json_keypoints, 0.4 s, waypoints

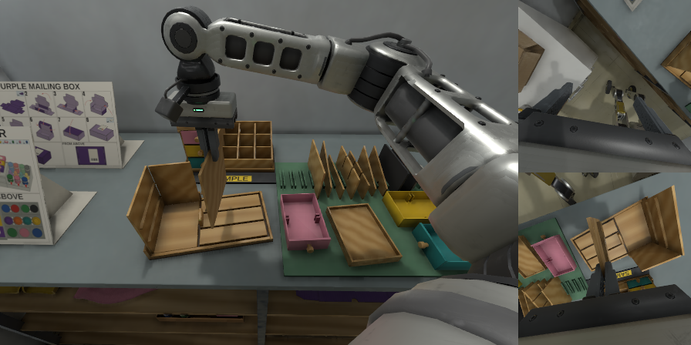R 468 -131 1091, 0 0 -100, 56 83 0, 4. L 401 339 1158, 0 0 -100, 0 -100 0, 110. Base. Head -30 41. Camera 113 -42 1348, 65 -37 -66, -49 -87 0
{"right": {"points": [468.0, -131.1, 1210.7, 461.0, -141.0, 1090.7, 474.5, -120.9, 1090.7]}, "left": {"points": [400.8, 339.3, 1278.1, 400.9, 274.3, 1158.1, 400.7, 404.3, 1158.1]}, "base": [0.0, 0.0, 0.000], "head": [-0.517, 0.718]}

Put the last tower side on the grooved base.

{"right": {"points": [496.0, -81.9, 1167.1, 493.1, -91.5, 1047.1, 500.1, -72.4, 1047.1]}, "left": {"points": [401.0, 339.4, 1278.0, 401.0, 274.4, 1158.0, 400.9, 404.4, 1158.0]}}
